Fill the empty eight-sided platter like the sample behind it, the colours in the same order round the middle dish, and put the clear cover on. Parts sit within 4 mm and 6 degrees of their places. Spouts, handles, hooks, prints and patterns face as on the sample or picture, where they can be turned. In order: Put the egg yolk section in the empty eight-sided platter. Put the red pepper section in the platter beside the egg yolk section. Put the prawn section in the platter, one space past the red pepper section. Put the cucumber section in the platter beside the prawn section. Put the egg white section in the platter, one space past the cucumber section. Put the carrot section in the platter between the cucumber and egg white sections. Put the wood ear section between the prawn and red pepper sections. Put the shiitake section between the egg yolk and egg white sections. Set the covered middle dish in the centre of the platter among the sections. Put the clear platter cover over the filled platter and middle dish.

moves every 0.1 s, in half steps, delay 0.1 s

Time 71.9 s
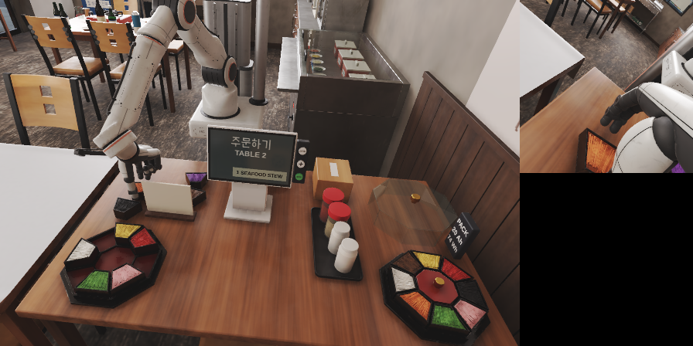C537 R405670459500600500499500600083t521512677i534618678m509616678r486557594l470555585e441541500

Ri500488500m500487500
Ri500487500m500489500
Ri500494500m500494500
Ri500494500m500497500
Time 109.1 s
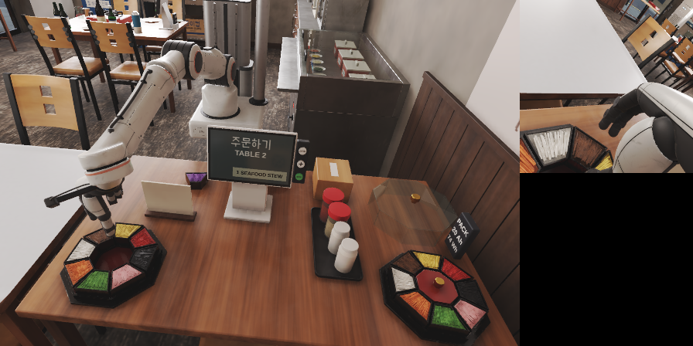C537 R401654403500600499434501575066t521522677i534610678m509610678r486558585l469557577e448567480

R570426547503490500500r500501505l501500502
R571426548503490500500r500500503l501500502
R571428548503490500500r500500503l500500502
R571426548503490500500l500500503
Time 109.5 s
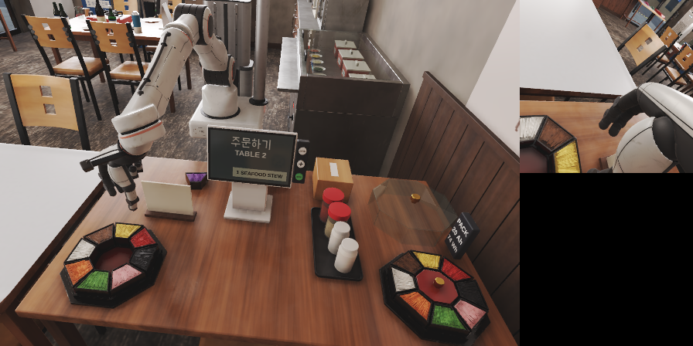C537 R416639412500600499428500570066t521522677i534610678m509610678r486558592l470556581e456546492

R571426546503490500500r500500501
R571428546503490500500
R570430547503490500500l501499501
R570428547501490498500
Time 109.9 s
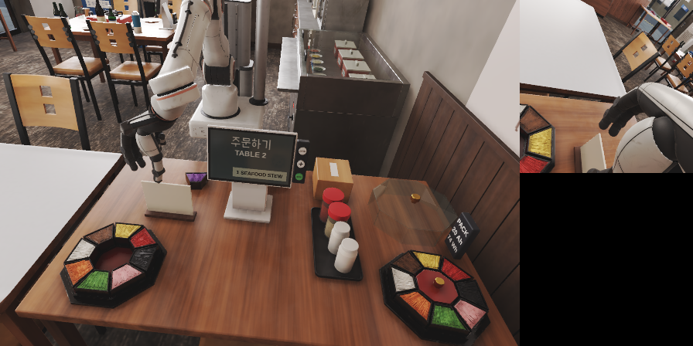C537 R431623422499600499423500564066t521522677i534610678m509610678r486558594l469556584e463533505

R571426548501490498500
R572426547503490500500
R571428546503490500500
R570432547504488498500
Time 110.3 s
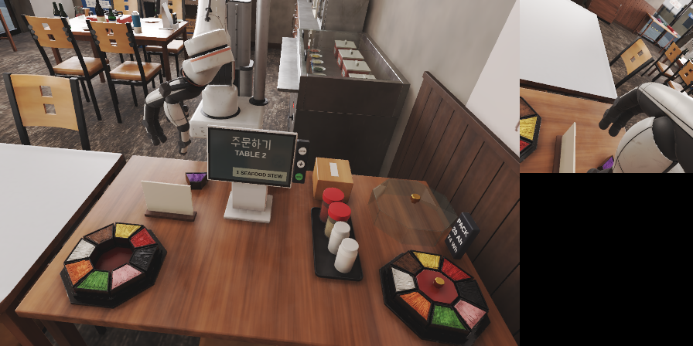C537 R447608432499600498418500558066t521522677i534610678m509610678r486557594l470555585e469524519

R573436550504488498500
R579454552503488500500
R584472555501488498500
R588486559501488498500
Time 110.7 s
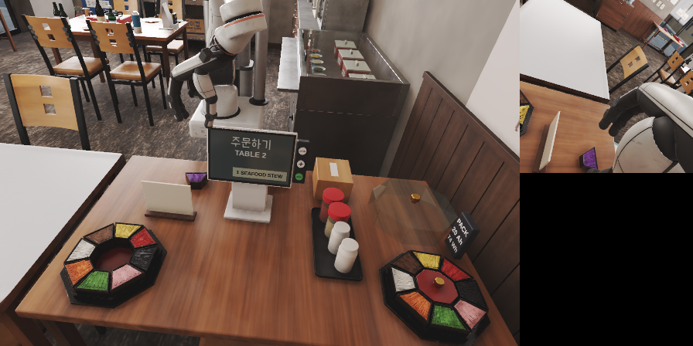C537 R463595443499600499413500550066t521522677i534610678m509610678r486557594l470555585e472519531

R592496561501486498500
R591508558503486500500
R587518558501488498500
R576540549501490498500
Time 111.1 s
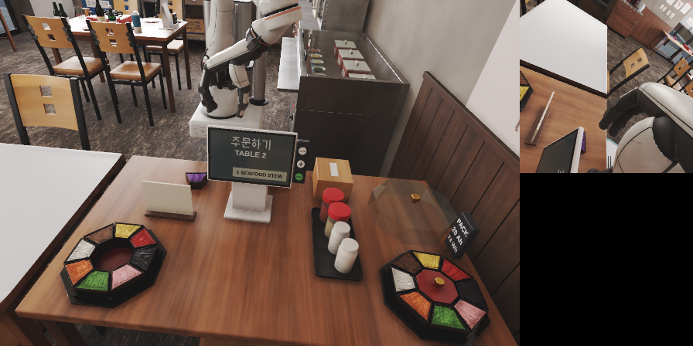C537 R482594455499600499409499541066t521522677i534610678m509610678r486557594l470555585e474517540

R566560545502490497500
R563576540502490497500
R558582539501490498500
R558586539501492498500
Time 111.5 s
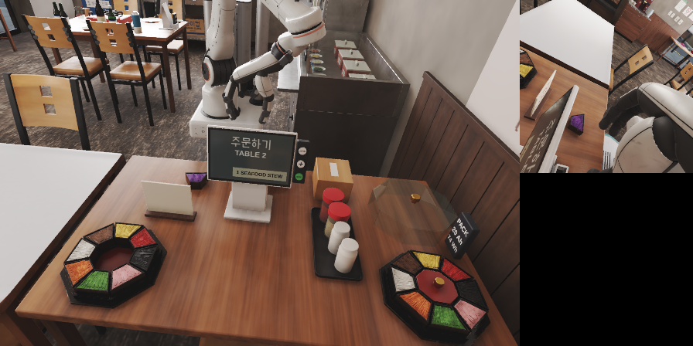C537 R497606465499600499406499533066t521522677i534610678m509610678r486557594l470555585e476517542

R558586539501492496500
R558586539501490496500
R557586540501490496500
R556584539500492497500
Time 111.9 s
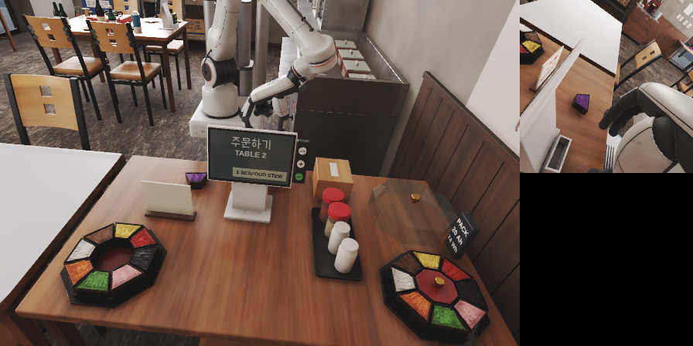C537 R511627474499600500403499526066t521522677i534610678m509610678r486557594l470555585e485519539

R551586536501492498500
R544590531502492497500
R536588525501494496500
R522566517
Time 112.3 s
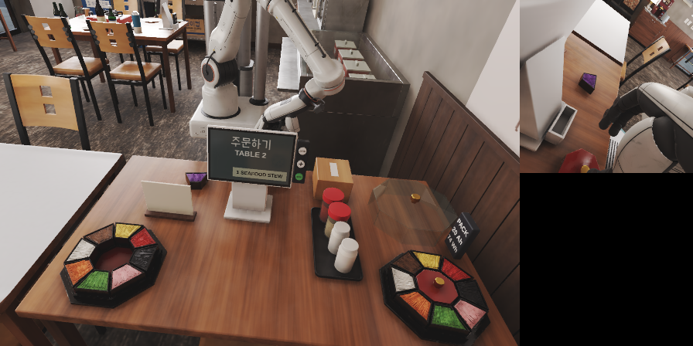C537 R522646481499600500402499520066t521522677i534610678m509610678r486557594l470555585e495523534

R513542510
R505520504
R502504501501498498500
hold
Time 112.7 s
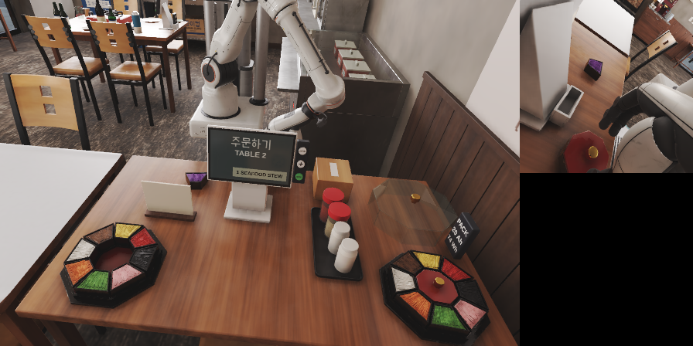C537 R525654483500600500402500520066t521522677i534610678m509610678r486557594l470555585e498525533

hold
R497506500t500503500i500497500m500497500
R496514502t500505500i500494500m500494500
R495524504t500505500
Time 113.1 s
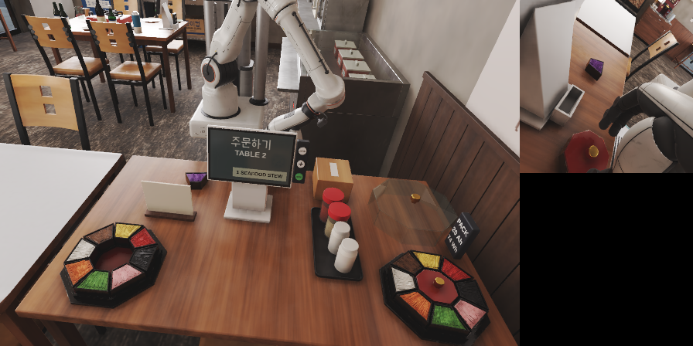C537 R525655483500600500402500519064t521524677i534609678m509609678r486557594l470555585e498525532

R495530504t500505500i500494500m500494500
R496532502t500504500i500494500m500494500
R499530502t500504500i500494500m500494500
R499522502t500504500i500494500m500494500
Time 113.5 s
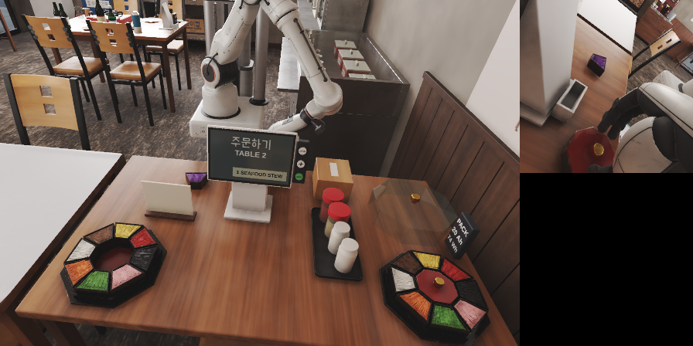C537 R524662484500600500402500519050t521529677i534601678m509601678r486557594l470555585e501528530

R499510502t500504500i500494500m500494500
R497504500t500505500i500494500m500494500
R497500500t500505500i500494500m500494500
Rt500505500i500494500m500494500
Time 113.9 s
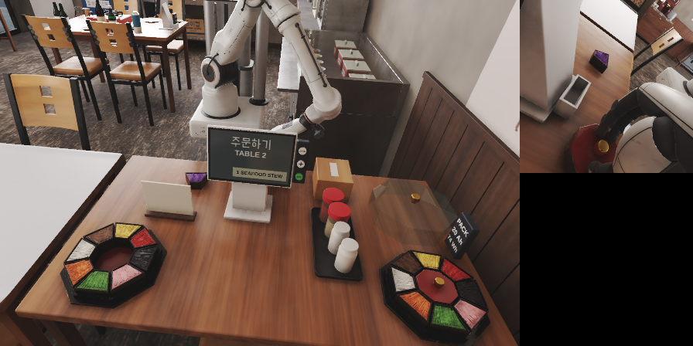C537 R524665483500600500402500519037t521534677i534593678m509593678r486557594l470555585e502528529

Rt500505500i500494500m500494500
Rt500505500i500494500m500494500
Rt500505500i500494500m500494500
Rt500506500i500494500m500494500
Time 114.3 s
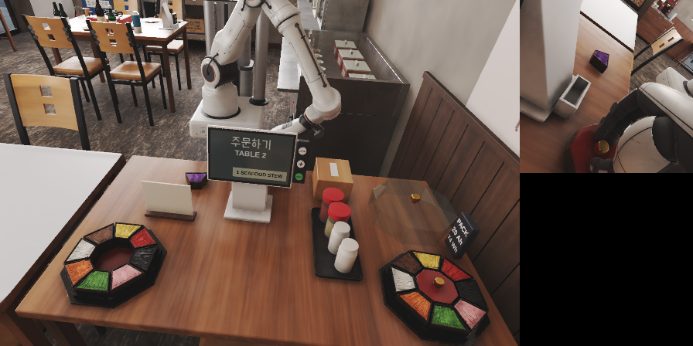C537 R524664483500600500402500519026t522539677i534587678m509587678r486557594l470555585e502528529

Rt500506500i500494500m500494500
Rt500506500i500499500m500494500
Rt500501499m500494499
Rt500507498i499495498m500497498l500500499
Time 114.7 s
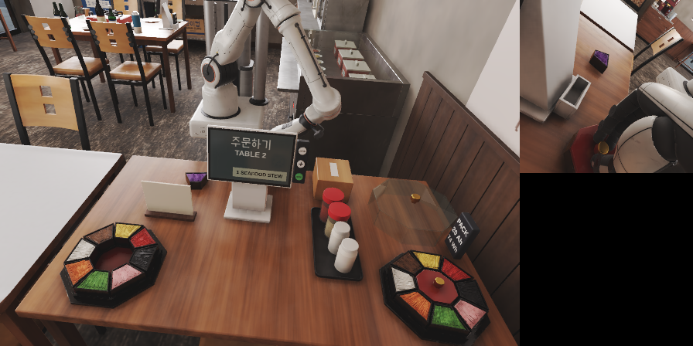C537 R524664483500600500402500519014t522545677i534582679m509580679r486557594l470555585e502528529

Rt501517495i498489497m499493496r500500496l500501497
Rt501521493i498488496m499493495l501501496
Rt502520494r500500496l501501496
Rt502520494i497488496m500493497r500500496l501501496
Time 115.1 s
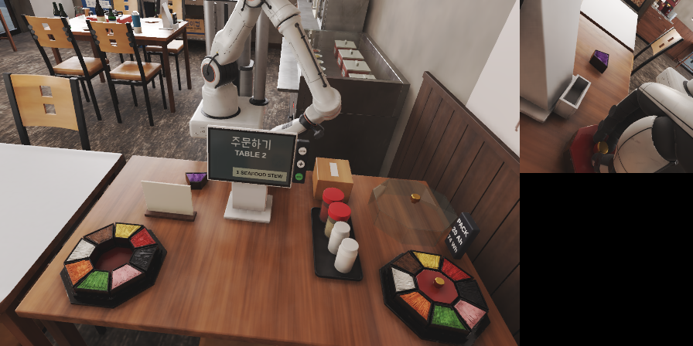C537 R524664484500600500402500519010t521547676i535581679m508577677r486557590l470556581e502528529

R497498500m500494498r500500496
Rr500501496l501501497
Rr500501496l500501497
hold
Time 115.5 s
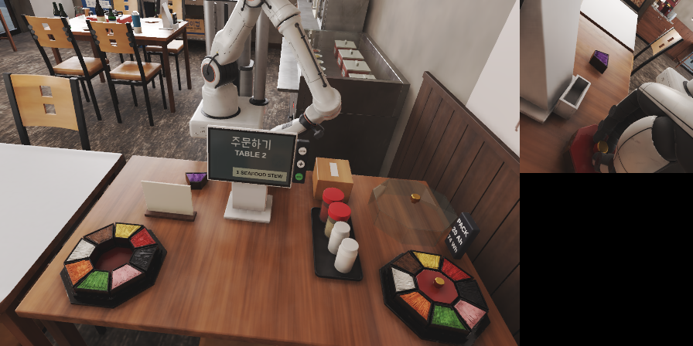C537 R524664483500600500402500519010t521547676i534581679m509576677r486557586l470557578e502528529

Rm500495498r499501496l500501497
R499494502
R499484502r499501497l500501497
R497464500
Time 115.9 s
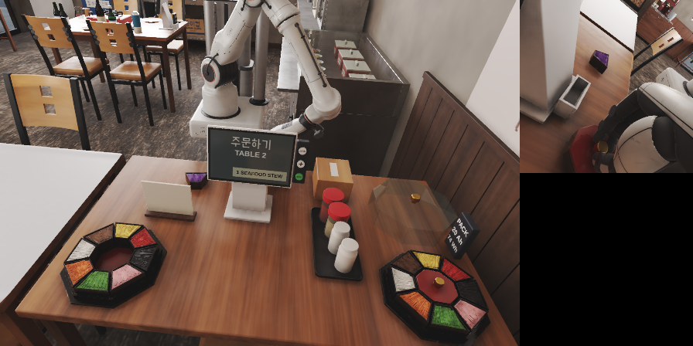C537 R524664484500600500402500519010t521548676i534581679m509577677r486559582l470559574e501528530

R497442500i497487495r500502498
R497428500
R500422500t502521494i497486495r500502499
R490428500t503523492i497485494m499493496
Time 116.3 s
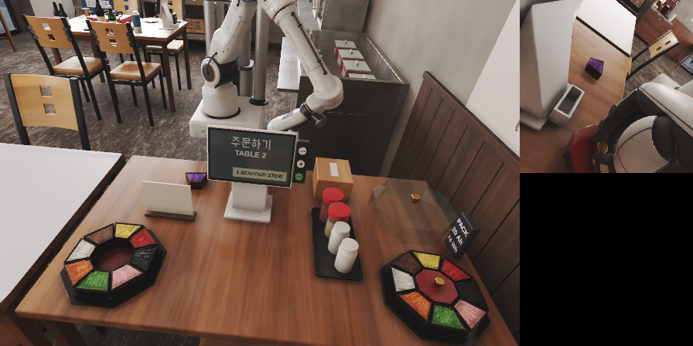C537 R524651484500600500402500519010t521548676i534581679m509577677r486560580l469559572e494523535

R470438503t503526491i496484494m499492496
R442454504t503527491i496483494m499491496
R416470505
R398480503i496482493
